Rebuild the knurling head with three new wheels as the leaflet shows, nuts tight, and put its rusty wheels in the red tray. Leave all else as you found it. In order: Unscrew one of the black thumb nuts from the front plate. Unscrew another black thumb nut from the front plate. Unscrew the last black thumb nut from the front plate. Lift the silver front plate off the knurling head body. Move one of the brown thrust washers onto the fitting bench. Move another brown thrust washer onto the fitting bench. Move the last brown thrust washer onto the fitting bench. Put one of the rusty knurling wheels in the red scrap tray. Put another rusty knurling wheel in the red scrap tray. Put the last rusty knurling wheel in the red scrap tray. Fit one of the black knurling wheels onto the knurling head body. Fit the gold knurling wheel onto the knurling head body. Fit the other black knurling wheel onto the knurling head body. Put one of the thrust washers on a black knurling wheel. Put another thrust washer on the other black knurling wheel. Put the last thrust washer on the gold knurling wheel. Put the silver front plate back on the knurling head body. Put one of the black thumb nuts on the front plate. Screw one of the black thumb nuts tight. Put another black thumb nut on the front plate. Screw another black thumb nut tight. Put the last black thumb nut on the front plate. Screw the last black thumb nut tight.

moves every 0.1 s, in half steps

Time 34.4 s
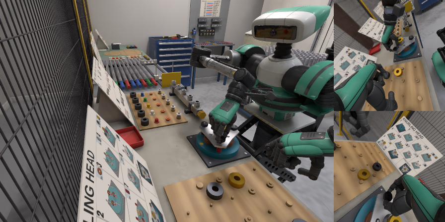C529 R550601376499600500426500433011t515530623i515567625m506545562r490543556l478541551e541551474 L576589326500600500576500435023t516480606i517427607m506456574r490460567l478461560e672551329

R500492500
R500486500
R500482500
R496476506
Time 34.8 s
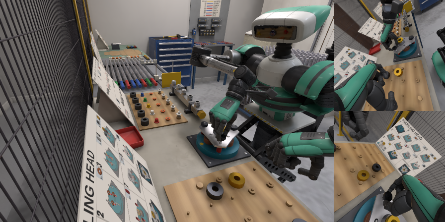C529 R550598376499600500426500433011t515530623i515567625m506545562r490543556l478541551e541550474 L576589326500600500576500435023t516480606i517427607m506456574r490460567l478461560e672551329

R489470515
R476470533e490484537
R459478556e483488561
R446490577500498500500e478498585
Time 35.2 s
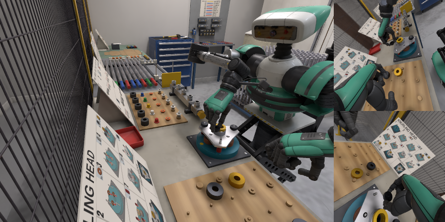C529 R546593382499600500426500433011t515530623i515567625m506545562r490543556l478541551e540548481 L576589326500600500576500435023t516480606i517427607m506456574r490460567l478461560e672552329

R436496587e479506601
R432498593500498498500e485512605
R430500593500498498500e493512606
R430500593500496500500
